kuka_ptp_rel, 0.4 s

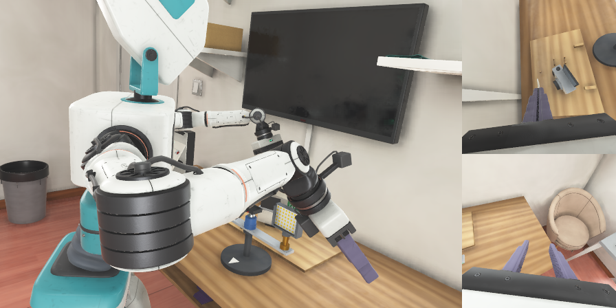R joints 128 76 -122 129 -115 63 59, 507 -319 253, 67 0 -74, 0 -100 0, 54. L joints 64 68 -55 86 -89 74 -44, 564 394 171, 38 -29 -88, -81 -57 -16, 2. Torso joints 337. Base. Camera 150 -849 600, 16 95 -26, 99 -14 9

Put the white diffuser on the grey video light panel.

R: PTP_REL {A1 -0.05, A2 -0.12, A3 -0.01, A4 -0.10, A5 0.02, A6 -0.05, A7 0.02}
L: PTP_REL {A1 -2.69, A2 7.78, A3 1.02, A4 33.56, A5 -28.75, A6 -13.02, A7 32.85}
L: GRIP(0.0)
